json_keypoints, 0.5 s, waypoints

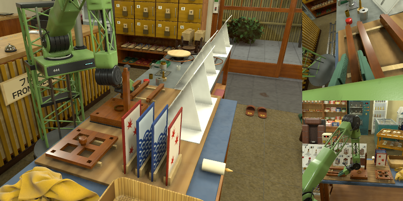R 611 154 42, -41 70 -58, 86 51 0, 29. Base. Camera 1645 -513 566, -71 56 -43, 61 79 1
{"arm": {"points": [661.0, 70.5, 111.9, 590.3, 142.1, 42.0, 632.6, 166.9, 41.9]}, "base": [0.0, 0.0, 0.000]}

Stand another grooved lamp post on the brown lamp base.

{"arm": {"points": [660.8, 70.6, 96.6, 590.2, 142.0, 26.4, 632.5, 166.9, 26.3]}, "base": [0.0, 0.1, 0.000]}
